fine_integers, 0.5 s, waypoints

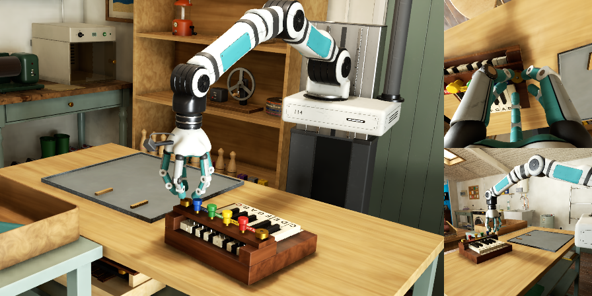R 764 -101 928, 0 0 -100, -99 -15 0, 43, tips 0 -24 146, 22 -7 146, 14 26 148, -25 24 149, -27 -13 148. Base. Camera 1791 503 1358, -86 -43 -26, -46 89 5
76362,-10128,92816,23857,-20440,-19,4317,0,-2413,14603,2172,-683,14637,1431,2596,14803,-2503,2444,14875,-2658,-1280,14755,0,0,0

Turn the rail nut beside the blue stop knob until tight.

76418,-9975,92235,28257,-13686,-32,3190,0,-2356,14672,2267,-700,14648,1371,1932,14680,-1403,1944,14674,-2300,-791,14657,-40,81,-6
